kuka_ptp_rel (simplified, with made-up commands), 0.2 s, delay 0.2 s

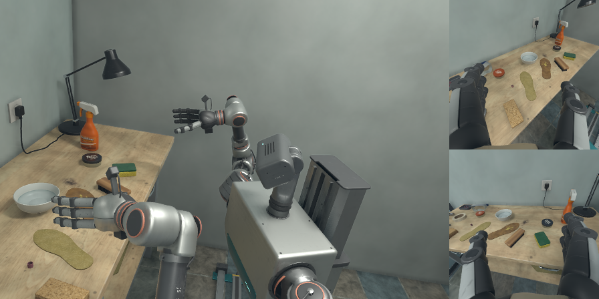R joints 124 122 -47 130 -78 83 -72, 256 -508 292, 96 -14 -23, -15 -99 0, 126, tips 0 -75 145, 23 74 147, 0 74 147, -23 74 147. L joints 77 22 -28 122 74 -84 110, 552 26 309, 45 -82 -35, -89 -45 -9, 126, tips 0 76 145, 23 -74 147, 0 -74 147, -23 -74 147. Torso joints 445. Base. Camera 534 724 797, -33 -84 -42, -94 29 16

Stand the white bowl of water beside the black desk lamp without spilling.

R: PTP_REL {A1 -0.18, A2 -0.21, A3 -0.04, A4 0.08, A5 -0.20, A6 -0.07, A7 0.23}
L: PTP_REL {A1 -0.15, A2 0.04, A3 0.03, A4 -0.20, A5 0.04, A6 0.10, A7 -0.24}
SET_base({forward 0.1, left 0.4, turn_left -0.01})
